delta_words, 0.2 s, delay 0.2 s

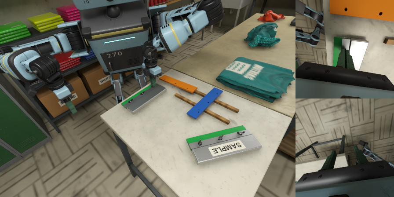R -394 443 476, 0 100 -1, -68 1 73, 55. L -24 524 704, 0 100 -1, 58 -1 -81, 2. Base. Camera 566, -7 67 74, 99 11 0

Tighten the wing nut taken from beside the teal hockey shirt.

R down 1 near 1 tipaway 0 L near 1 ccw 2 close 2 B500500500
